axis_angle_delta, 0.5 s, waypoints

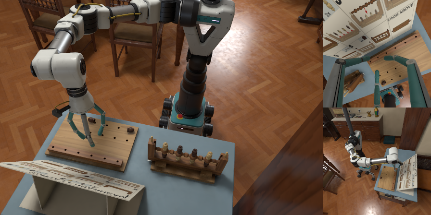R 707 -349 985, 17 11 -98, -88 -44 -20, 50, tips 0 -32 199, 27 15 200, -27 15 199. Base. Camera 1143 -52 1758, -63 -8 -77, -18 98 5

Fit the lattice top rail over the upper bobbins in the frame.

position: -1.1 -5.7 -12.2; rotation: -0.11 0.37 -0.92 30.7; gripper: 5.0; index: 0.0 0.0 0.0; middle: 0.0 0.0 0.0
base: 0.0 0.0 0.0
